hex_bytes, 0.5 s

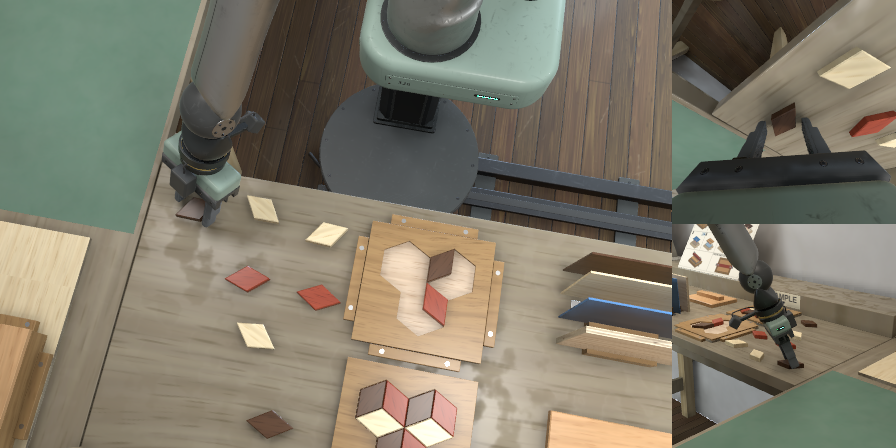R -217 968 322, -26 93 -28, 73 0 -68, 50. Camera 990, 0 96 29, 100 0 0

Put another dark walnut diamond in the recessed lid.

800800800800800800CDB
